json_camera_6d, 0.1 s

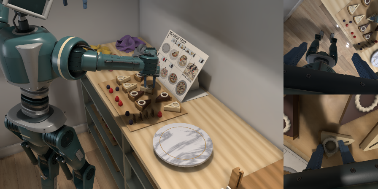R 46 -54 1623, 0 83 56, -100 -5 6, 38. L -332 -448 1369, 0 82 57, 90 24 -36, 110. Base. Camera 928, 0 -82 -57
{"right": {"position": [0.046, -0.054, 1.623], "rotation": [-0.081, 0.557, -0.827, -0.997, -0.049, 0.064], "gripper": 0.038}, "left": {"position": [-0.332, -0.448, 1.369], "rotation": [0.430, -0.514, 0.742, 0.903, 0.243, -0.355], "gripper": 0.110}, "base": [0.000, 0.000, 0.000]}

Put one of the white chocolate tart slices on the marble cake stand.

{"right": {"position": [0.047, -0.064, 1.613], "rotation": [-0.081, 0.557, -0.826, -0.997, -0.047, 0.065], "gripper": 0.038}, "left": {"position": [-0.332, -0.448, 1.369], "rotation": [0.430, -0.514, 0.742, 0.903, 0.243, -0.355], "gripper": 0.110}, "base": [0.000, 0.000, 0.000]}
